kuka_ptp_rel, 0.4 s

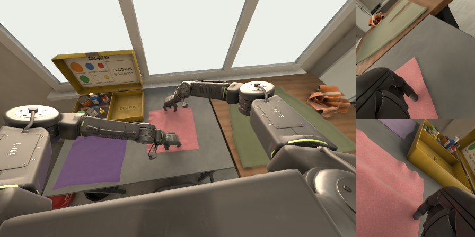R joints 73 22 -101 65 111 -37 -47, 575 -30 15, 0 0 -100, 26 97 0, 25, tips 12 13 104, 13 65 105, 5 37 62, -8 34 55, -18 33 50. L joints 76 31 -117 117 48 -32 21, 338 -17 14, 0 0 -100, -11 99 0, 26, tips 13 -13 104, 13 -66 105, 5 -36 62, -9 -34 55, -18 -33 50. Torso joints 737. Base. Head -9 56. Camera 125 -10 595, 55 -8 -83, -15 -99 0

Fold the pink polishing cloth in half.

R: PTP_REL {A1 -0.62, A2 -0.52, A3 0.50, A4 -1.27, A5 0.27, A6 -0.36, A7 -0.92}
R: GRIP(23.6)
R: SET_thumb({thumb_x 0.8, thumb_y 2.3, thumb_z -0.1})
R: SET_index({index_x 0.0, index_y -2.3, index_z -0.1})
L: PTP_REL {A1 -0.19, A2 -0.13, A3 -0.15, A4 -0.54, A5 0.20, A6 0.40, A7 -0.34}
L: GRIP(23.8)
L: SET_thumb({thumb_x 0.6, thumb_y -2.4, thumb_z -0.4})
L: SET_index({index_x -0.1, index_y 2.7, index_z -0.2})
